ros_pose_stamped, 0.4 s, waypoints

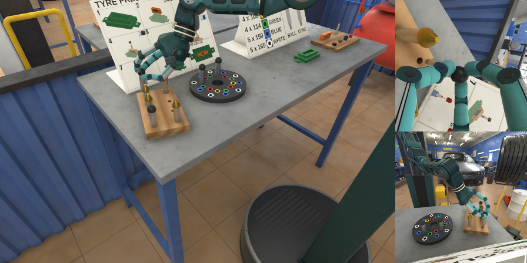R 483 429 114, 47 68 -57, 73 7 68, 17, tips 0 -17 153, 12 7 152, -17 10 153. Base. Camera -160 685 464, 61 -43 -66, -58 -81 -1
pose: {position: {x: 0.4828, y: 0.4286, z: 0.1140}, orientation: {x: 0.498, y: 0.732, z: 0.465, w: 0.002}}
gripper: {position: 0.0174}
thumb: {thumb_x: 0.0000, thumb_y: -0.0174, thumb_z: 0.1526}
index: {index_x: 0.0121, index_y: 0.0070, index_z: 0.1516}
middle: {middle_x: -0.0170, middle_y: 0.0098, middle_z: 0.1528}
base: {forward: 0.0000, left: 0.0000, turn_left: 0.000}

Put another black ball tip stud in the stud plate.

pose: {position: {x: 0.4770, y: 0.4205, z: 0.1640}, orientation: {x: 0.500, y: 0.730, z: 0.466, w: 0.001}}
gripper: {position: 0.0032}
thumb: {thumb_x: 0.0000, thumb_y: -0.0057, thumb_z: 0.1476}
index: {index_x: 0.0002, index_y: 0.0001, index_z: 0.1447}
middle: {middle_x: -0.0021, middle_y: -0.0002, middle_z: 0.1449}
base: {forward: 0.0005, left: 0.0000, turn_left: -0.001}
